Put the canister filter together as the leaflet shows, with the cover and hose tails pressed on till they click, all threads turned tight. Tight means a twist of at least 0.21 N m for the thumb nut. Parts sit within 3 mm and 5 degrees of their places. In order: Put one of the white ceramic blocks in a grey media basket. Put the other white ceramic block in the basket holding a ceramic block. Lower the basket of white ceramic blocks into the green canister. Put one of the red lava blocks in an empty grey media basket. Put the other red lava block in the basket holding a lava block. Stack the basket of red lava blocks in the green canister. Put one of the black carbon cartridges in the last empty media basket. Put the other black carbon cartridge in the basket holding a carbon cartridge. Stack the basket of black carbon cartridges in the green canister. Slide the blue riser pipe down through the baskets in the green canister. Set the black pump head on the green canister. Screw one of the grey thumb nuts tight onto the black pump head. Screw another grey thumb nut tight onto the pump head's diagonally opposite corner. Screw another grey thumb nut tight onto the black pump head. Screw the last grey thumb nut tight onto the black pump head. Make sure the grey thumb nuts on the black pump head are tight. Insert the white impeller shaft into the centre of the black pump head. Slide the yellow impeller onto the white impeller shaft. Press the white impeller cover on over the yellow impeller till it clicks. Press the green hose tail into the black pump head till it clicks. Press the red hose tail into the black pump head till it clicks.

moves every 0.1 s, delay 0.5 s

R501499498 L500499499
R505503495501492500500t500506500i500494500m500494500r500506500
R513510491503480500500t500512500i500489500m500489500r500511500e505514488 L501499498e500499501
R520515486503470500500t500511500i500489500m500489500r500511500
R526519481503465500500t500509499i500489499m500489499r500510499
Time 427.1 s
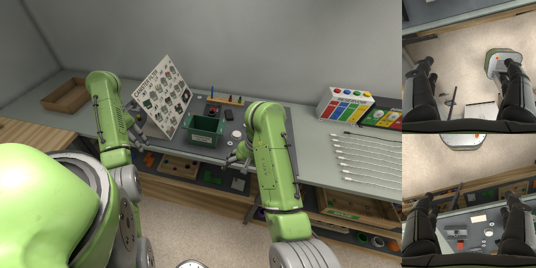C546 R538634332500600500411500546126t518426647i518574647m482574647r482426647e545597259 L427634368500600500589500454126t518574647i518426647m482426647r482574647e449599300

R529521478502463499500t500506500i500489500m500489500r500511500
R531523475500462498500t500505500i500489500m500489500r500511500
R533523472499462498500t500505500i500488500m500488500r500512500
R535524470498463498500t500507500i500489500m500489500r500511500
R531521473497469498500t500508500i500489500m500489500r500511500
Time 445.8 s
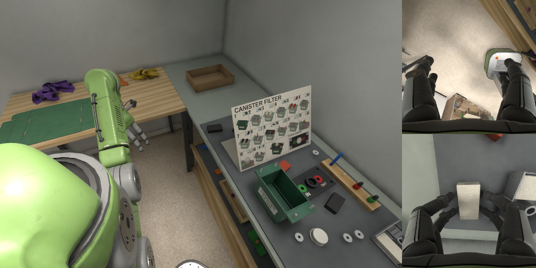C546 R679670258499600500451500587050t518467646i518533646m482533646r482467646e606614236 L427632368500600500589500454126t518574647i518426647m482426647r482574647e449597300

Rt500503500i500494499m500494499r500506499
Rt500509497i500485495m500484495r500516495
Rt500516495i500476491m500475491r500525491
Rt500517495i500476491m500475491r500526491
Rt500516495
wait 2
R499491500
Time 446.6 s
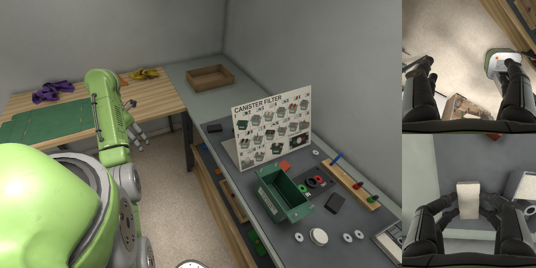C546 R679670258499600500451500587038t518473646i518526646m482527647r482473647e606614237 L427632368500600500589500454126t518574647i518426647m482426647r482574647e449597300

R499482501
R499473501
R499467500500499500500
R500467504500493500500
R500473511500485500500
R499484519500474500500
R498495525501466500500
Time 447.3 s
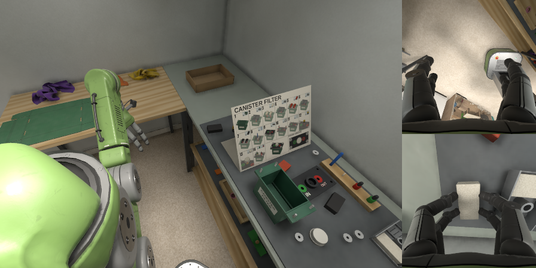C546 R679666258500600500451500587036t518473646i518526646m482526646r482474646e606613237 L427632368500600500589500454126t518574647i518426647m482426647r482574647e449597300

R497500527501463500500
R497501527501463500500e501488513 Le500501501
R496502527500463499500e500489514 Le500502501
R495502527500462499500e499492514 Le500503501
R494505526500463499500
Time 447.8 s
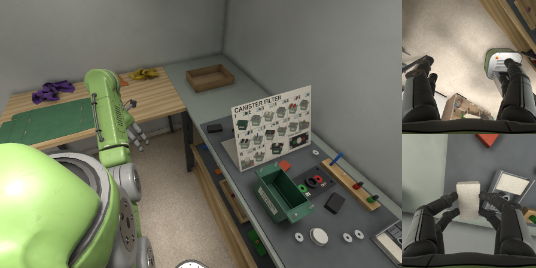C546 R679653263500600500432500574036t518473646i518526646m482526646r482474646e608606240 L427632368500600500589500454126t518574647i518426647m482426647r482574647e449597300

R495505526500464499500
R495505523500468500500
R496504518500474500500
R497503510500485500500
R498500502500495499500
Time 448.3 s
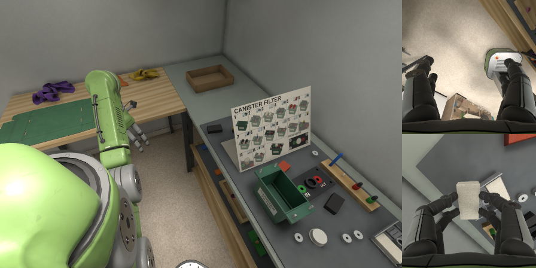C546 R678655278500600500401500512036t518473646i518526646m482526646r482474646e608601247 L427633368500600500589500454126t518574647i518426647m482426647r482574647e449599300

hold
hold
hold
hold
R503505501498501505500
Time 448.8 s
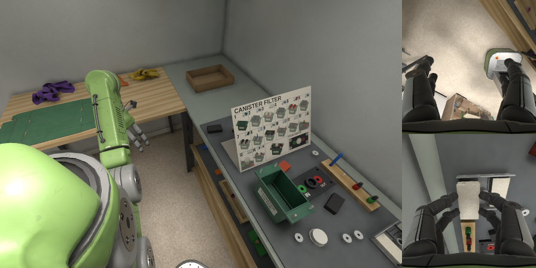C546 R676658289500600499408499461036t518473646i518526646m482526646r482474646e608599252 L426633368500600500589500454126t518574647i518426647m482426647r482574647e449598300

R504511501496501509500
R502514500497500507500
R500516499499500503500
R499515499
R499512499
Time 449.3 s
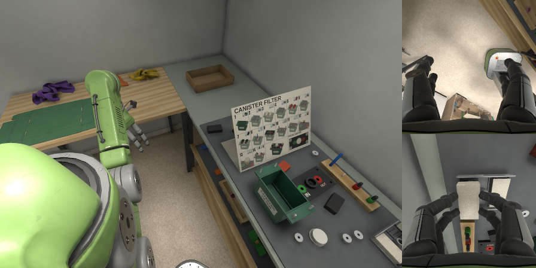C546 R676658289500600499408499461036t518473646i518526646m482526646r482474646e608599252 L427633368500600500589500454126t518574647i518426647m482426647r482574647e449598300

R498510499
R497507499
R497503499
hold
R499499499
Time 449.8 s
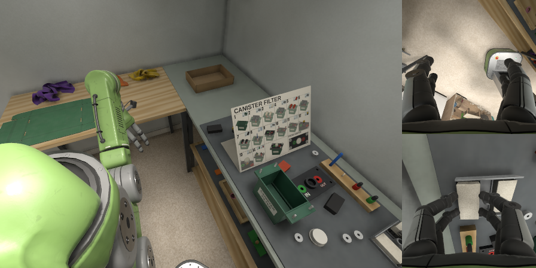C546 R677667289490599495408489462036t518473646i518526646m482526646r482474646e615593256 L426633368500600500589500454126t518574647i518426647m482426647r482574647e448598300

hold
hold
hold
hold
hold
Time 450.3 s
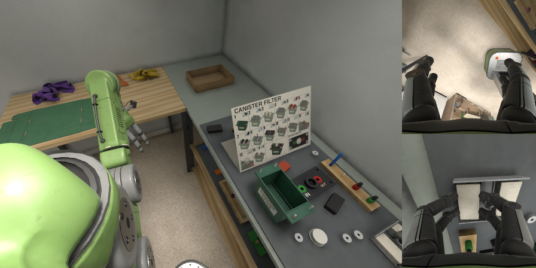C546 R676670289491599495408490462036t518473646i518526646m482526646r482474646e615595256 L426633368500600500589500454126t518574647i518426647m482426647r482574647e449598300

R498499498
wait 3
Rt500508498i500488497m500487497r500513497
Rt500499500i500499500m500499500r500501500
Ri500501500m500501500r500499500
Rt500499500i500501500m500501500r500499500
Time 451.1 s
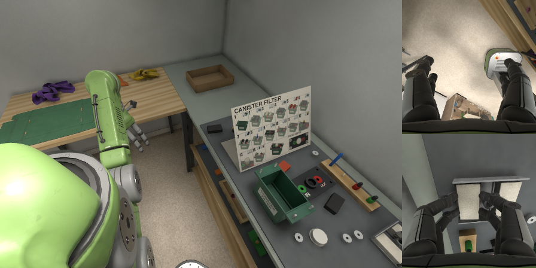C546 R676670289491599495408490462037t518473646i518526646m482526646r482473646e615595256 L426633368500600500589500454126t518574647i518426647m482426647r482574647e449598300

Rt500499500i500501500m500501500r500499500
hold
R499495499
R499487499
R499479499i500501500m500501500r500499500
R498472499
R498470499
R498471499t500499500i500501500
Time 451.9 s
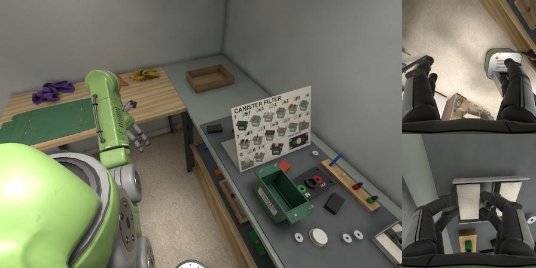C546 R676670289491599495408490462041t518471646i518528646m482529647r482471646e615595256 L426633368500600500589500454126t518574647i518426647m482426647r482574647e449598300

R499480499e502494502
R499491499
hold
hold
R499499499
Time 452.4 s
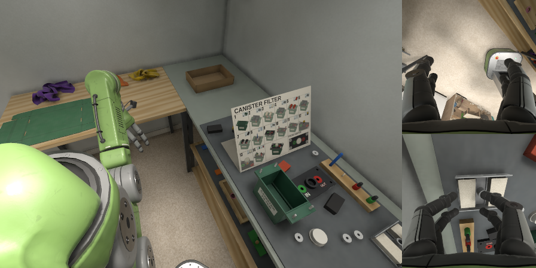C546 R676657289491600496408490462042t518471646i518529646m482529647r482471646e614592255 L427633368500600500589500454126t518574647i518426647m482426647r482574647e449598300

R499496499 L499497499
R499490499e502490501 L499491499e500488500
R499483499e501482501 L499484499e500481500
R499480499e501479501 L499480499e500480500
R498484498e501484501 L499484498e500485501
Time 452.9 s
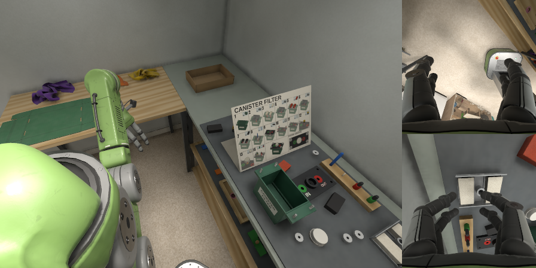C546 R676653289491599495408490462043t518470646i518530646m482529647r482471646e614590255 L426632368500600500589500454126t518574647i518426647m482426647r482574647e449598300

R498490499 L499491499
hold
hold
hold
R499499499
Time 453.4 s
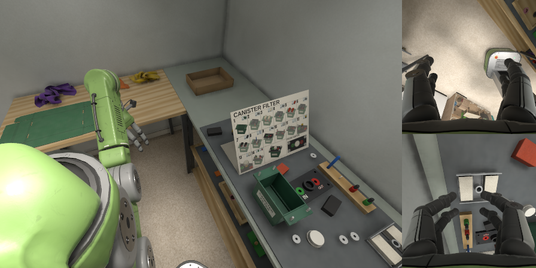C546 R676653289491599495408490462043t518470646i518530646m482529647r482471646e614591255 L426632368500600500589500454126t518574647i518426647m482426647r482574647e449598300

Ri500499500m500499500r500501500
R499501498501509498500t500504500i500495500m500495500r500505500
R498505498502521495500
R496506499503530493500t500504500i500495500m500495500r500505500
R496505500505535492500t500504500i500496500m500497500r500503500
R496504501507537492500t500502500i500496499m500496499r500504499
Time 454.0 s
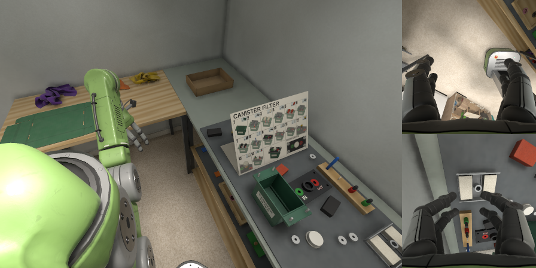C546 R676652289491599495408490462043t518470646i518530646m482529647r482471646e614590255 L426632368500600500589500454126t518574647i518426647m482426647r482574647e449597299

R495504500509537493500t500500501i500500501m500499500r500501500
R495505501511537494500t500502500i500497499m500496499r500503499
R496505501512537494500t500509498i500488497m500488497r500512497
R496505500512533496500t500501500i500501500m500501500r500499500
R496504500511528497500i500503501m500504501r500497501
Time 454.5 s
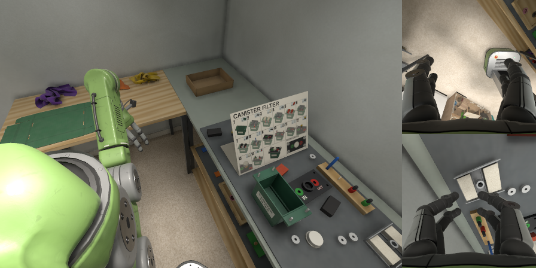C546 R676655289500600502400500501033t518475646i518524646m482524647r482476646e608601252 L426632368500600500589500454126t518574647i518426647m482426647r482574647e449597300

R498502500507518498500t500496501
R499501500r500497501
R500500500501501500500
hold
Ri500501500
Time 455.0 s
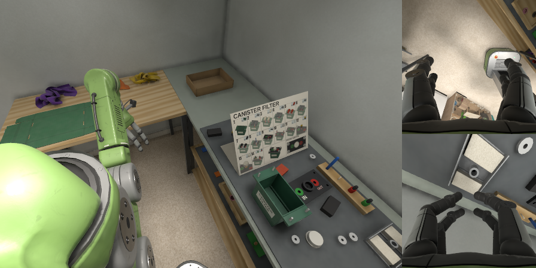C546 R674657290518597516423503564019t518481646i518516645m482516645r482484645e597617246 L426632368500600500589500454126t518574647i518426647m482426647r482574647e449597300

R498499498
hold
R498499499
hold
hold
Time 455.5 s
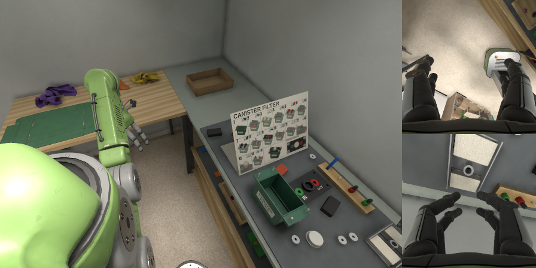C546 R674658291522596519434500576029t518477647i518522646m482522646r482478646e595621244 L426632368500600500589500454126t518574647i518426647m482426647r482574647e449597300

hold
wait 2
R500499499
hold
R500500499
hold
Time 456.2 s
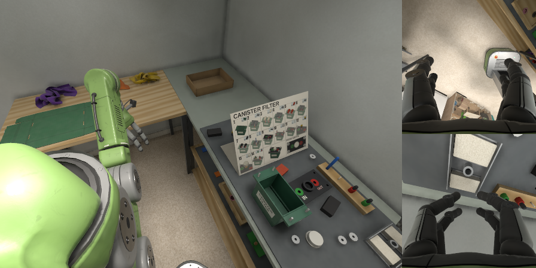C546 R674658291522596519434500575030t518477647i518523646m482522646r482478646e594621244 L426632368500600500589500454126t518574647i518426647m482426647r482574647e449597300

hold
R495510495
R491521492
R490524492
R492522493500499500500
R495520495
R498516498
R499515499
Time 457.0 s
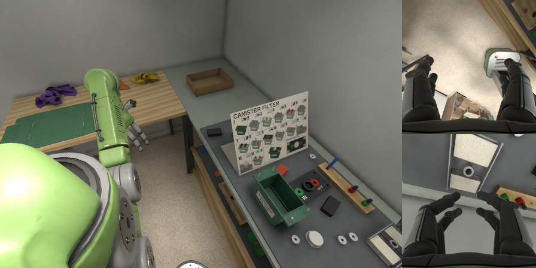C546 R673660290522596519434500575030t518477647i518523646m482522646r482478646e594622244 L426632368500600500589500454126t518574647i518426647m482426647r482574647e449597300

R499514499
R499508499
hold
hold
Rt500503500i500498500m500498500r500502500
